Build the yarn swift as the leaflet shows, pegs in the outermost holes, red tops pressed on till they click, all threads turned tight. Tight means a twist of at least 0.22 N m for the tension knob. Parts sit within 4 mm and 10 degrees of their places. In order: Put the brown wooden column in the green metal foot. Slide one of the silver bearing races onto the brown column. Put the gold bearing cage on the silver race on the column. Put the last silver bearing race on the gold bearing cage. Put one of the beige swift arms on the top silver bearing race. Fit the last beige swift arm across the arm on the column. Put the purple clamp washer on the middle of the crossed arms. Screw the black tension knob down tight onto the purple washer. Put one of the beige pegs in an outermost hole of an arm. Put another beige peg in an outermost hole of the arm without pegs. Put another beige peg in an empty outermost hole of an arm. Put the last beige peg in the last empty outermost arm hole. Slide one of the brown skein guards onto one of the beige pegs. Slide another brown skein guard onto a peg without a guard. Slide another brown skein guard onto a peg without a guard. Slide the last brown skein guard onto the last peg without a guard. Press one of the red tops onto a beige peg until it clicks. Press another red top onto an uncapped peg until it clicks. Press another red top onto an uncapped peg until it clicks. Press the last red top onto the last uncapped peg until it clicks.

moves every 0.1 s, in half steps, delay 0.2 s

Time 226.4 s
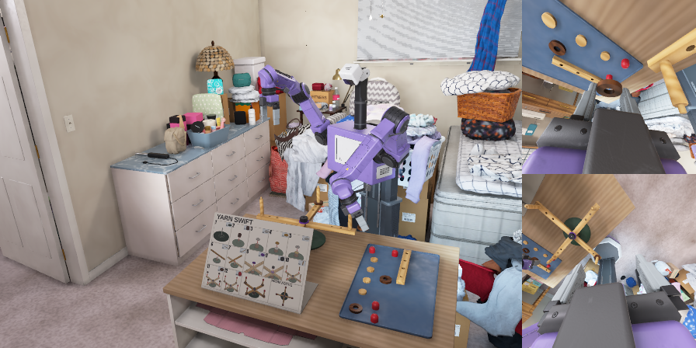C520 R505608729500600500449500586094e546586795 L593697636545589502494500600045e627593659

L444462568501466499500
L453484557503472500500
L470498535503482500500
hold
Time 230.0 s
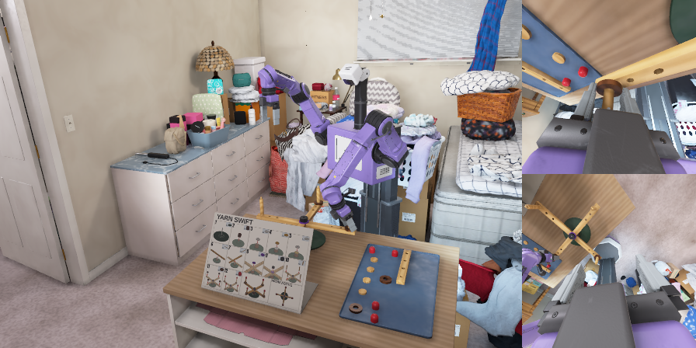C520 R505608729500600500449500586094e546586795 L586714657543589515467500595045e613599661

hold
hold
hold
L500486500
L500464500
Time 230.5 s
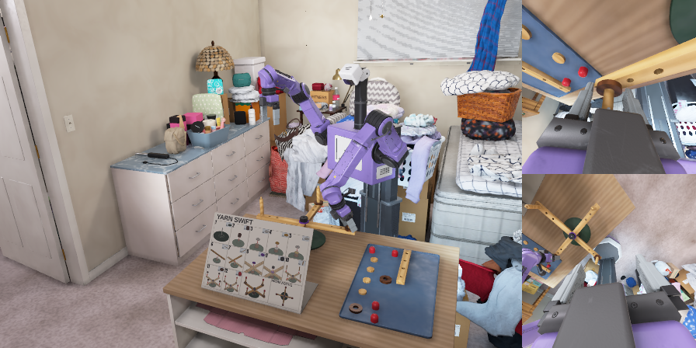C520 R505608729500600500449500586094e546586795 L586714657543589515467500595055e613599661

L500432497500502500500
L498404493
L497386486500504500500e555454526
L496380480500506500500e554460527
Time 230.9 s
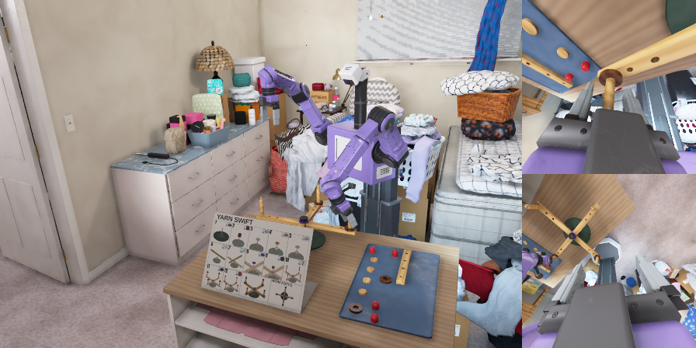C520 R505608729500600500449500586094e546586795 L586703656543589514468500595055e619593664

L493394464500512500500e540474518
L489422435501518499500e518494501
L488466410500524497500e496516478
L490518399500528497500e480536457
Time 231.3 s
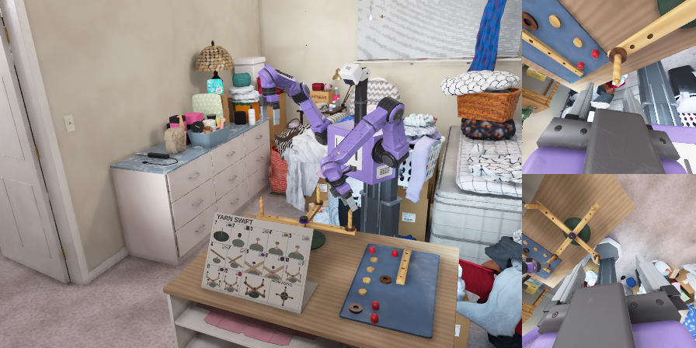C520 R505608730500600500448500586094e546586795 L585684650543590511475500597055e627588667

L497558397499530499503
L507578398500532500500
L514582402500532500503
L523584404499530501500
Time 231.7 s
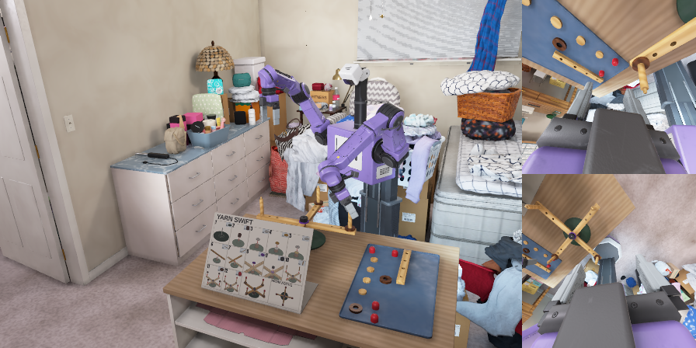C520 R505608729500600500448500586094e546586795 L584692629545589502496499600061e623595658

L530584408497530500500
L538584411497532500500e511554450
L546584414499532501500e519554452
L552582417499530501500e525552455
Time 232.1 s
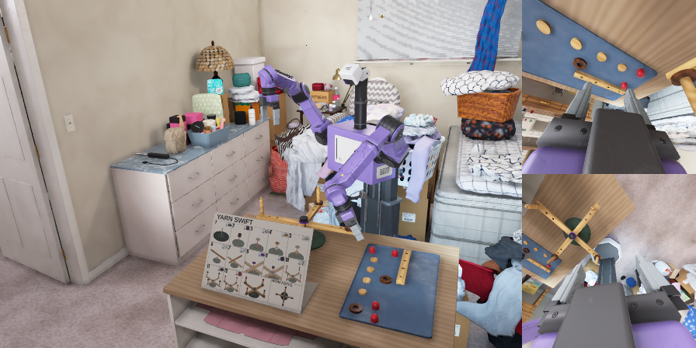C520 R505608729500600500449500586094e546586795 L589706614545589494513500599061e622606649

L559580421499530501500e528550461
L566580425499530501500e532546465
L566574433499528501500e534544469
L561562445497524500500e531538475
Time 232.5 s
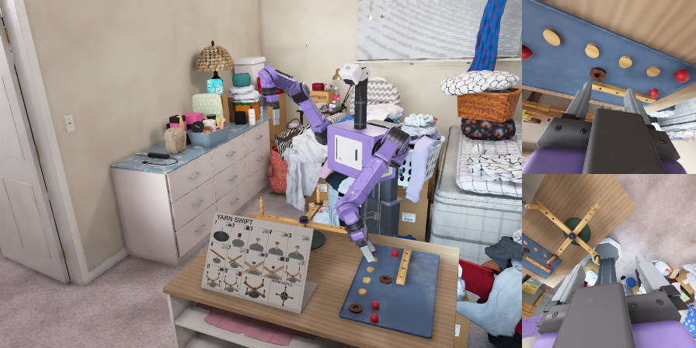C520 R505608729500600500448500586094e546586795 L599721599543589486531500595061e627615641

L545544463499516499500
L525524482
L508508494499504501500
L500500500
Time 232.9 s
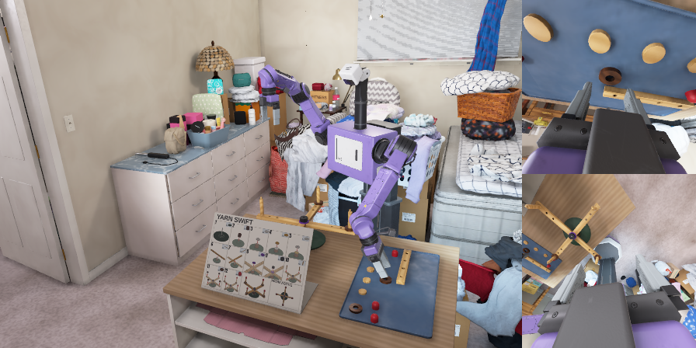C520 R505608729500600500449500586094e546586795 L608730591541589481542500591061e631621637

hold
hold
L500514500
L500528500
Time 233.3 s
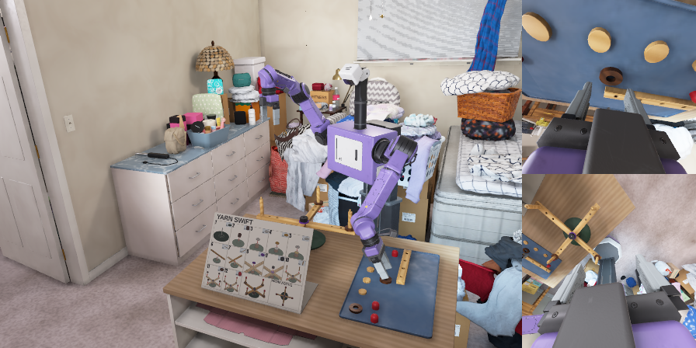C520 R505608729500600500449500586094e546586795 L608730591541589480543501590061e632621637

L501534501
L500530500
L500522500
L500512500
